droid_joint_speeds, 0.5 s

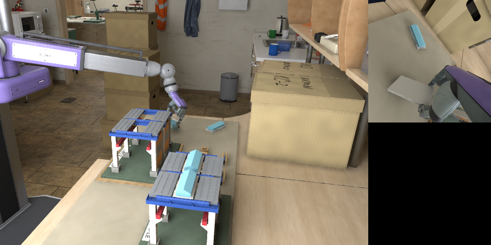R joints -26 80 249 -20 -67 28, 748 283 97, -28 -20 -94, 96 -4 -28, 24, tips 15 15 122, 16 75 123, 7 33 70, -8 28 65, -17 31 57. Torso joints 695. Base. Camera 1198 -1077 673, -26 89 -38, 96 29 2

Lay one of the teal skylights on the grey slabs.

[-0.20, -0.03, -0.032, -0.56, 0.02, -0.10, 0.91, 0.000, 0.000, 0.000, 0.000, 0.000, 0.000, 0.000, 0.000, 0.000, 0.000, 0.000, 0.000, 0.000, 0.000, 0.000, 0.000, 0.000, 0.000, 0.000]
